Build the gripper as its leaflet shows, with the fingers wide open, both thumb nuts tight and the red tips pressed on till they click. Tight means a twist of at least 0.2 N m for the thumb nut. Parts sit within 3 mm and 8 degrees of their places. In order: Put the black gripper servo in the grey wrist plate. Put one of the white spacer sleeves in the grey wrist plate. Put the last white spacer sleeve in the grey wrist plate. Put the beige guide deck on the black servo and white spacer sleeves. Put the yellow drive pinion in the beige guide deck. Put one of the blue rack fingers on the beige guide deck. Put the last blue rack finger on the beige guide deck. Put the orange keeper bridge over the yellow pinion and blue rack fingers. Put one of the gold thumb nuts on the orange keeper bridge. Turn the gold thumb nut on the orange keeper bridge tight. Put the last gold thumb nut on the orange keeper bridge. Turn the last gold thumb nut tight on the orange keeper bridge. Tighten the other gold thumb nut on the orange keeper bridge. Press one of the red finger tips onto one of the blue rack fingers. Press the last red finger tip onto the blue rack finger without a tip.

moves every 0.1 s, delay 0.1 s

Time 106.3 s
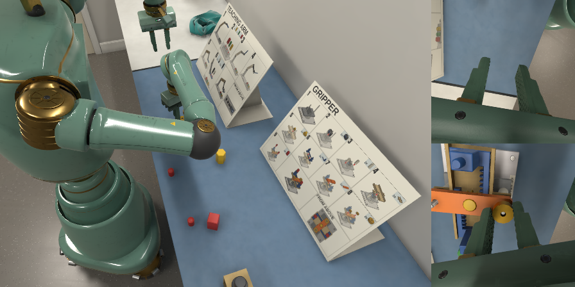C551 R467688437500600499407500463024e485635367 L448650483500600500405500470033e412604545

R499500501501514500500
hold
hold
R500500500500500500500
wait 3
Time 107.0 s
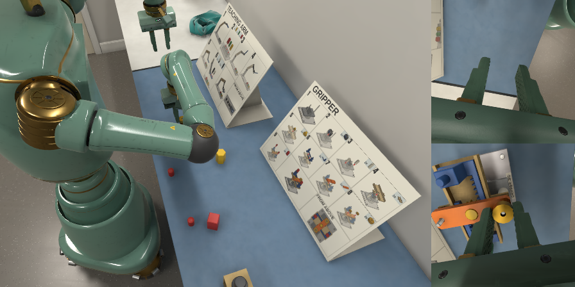C551 R466688437500600500405500468024e484636367 L448650483500600500405500470033e412604545

R499500501500499500515
R499500501500495500509
R499500500500477501500
R499499500501457501500
